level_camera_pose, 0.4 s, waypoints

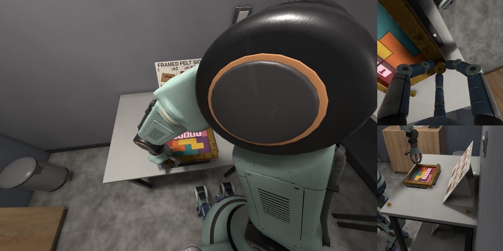R -123 602 180, -1 100 0, -82 0 -57, 26, tips 0 -21 146, 17 10 145, -19 9 146. Base. Camera 656, 0 85 53, 100 0 0
R469650295499600500418500443026t500500500i500500500m500500500 B500500500

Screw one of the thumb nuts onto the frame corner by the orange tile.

R469650295499600500499500400025t500501500i499500500m501500500
